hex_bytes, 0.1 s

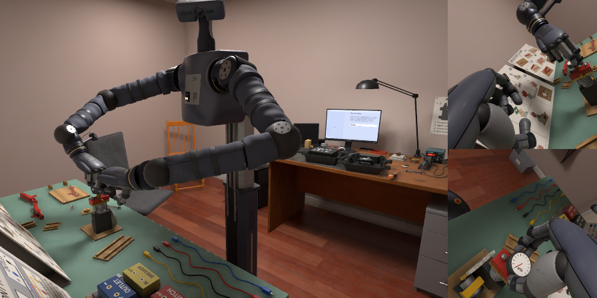R -459 363 937, -1 100 0, 93 1 -37, 32, tips 15 22 124, 24 68 125, 6 69 125, -10 43 56, -22 41 51. L -331 310 736, -51 82 25, 74 57 -36, 11, tips 18 -28 106, 18 -66 108, 7 -43 75, -10 -40 66, -21 -39 60. Base. Camera 1383, 0 23 97, 100 2 0

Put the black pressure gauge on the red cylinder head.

8067FF7FD80B7F59FAD1C800800800800800800800800800800800800800800800800800800800800800E2A800800800800800800800800800800800800800800800800800800
